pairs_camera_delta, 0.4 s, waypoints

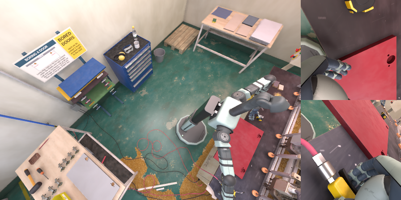R 733 844 1062, 8 39 92, 64 -72 25, 27, tips 12 16 104, 17 56 105, 4 54 105, -10 53 100. L 1172 209 1194, -13 93 -34, -9 -35 -93, 81, tips 13 11 103, 18 -89 104, 4 -89 105, -10 -90 102. Base. Camera 1390, -8 -40 -91

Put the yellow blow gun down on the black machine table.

R: position x=+2 y=+4 z=+9 rotation rx=-0.2 ry=-0.1 rz=-0.4 grip=-15 thumb thumb_x=-2 thumb_y=+42 thumb_z=-19 index index_x=+0 index_y=-22 index_z=-10 middle middle_x=+1 middle_y=-9 middle_z=-4 ring ring_x=+0 ring_y=-8 ring_z=-3 | L: position x=+0 y=+0 z=+0 rotation rx=-0.1 ry=+0.0 rz=+0.0 | base forward=+0 left=+0 turn_left=+0.0
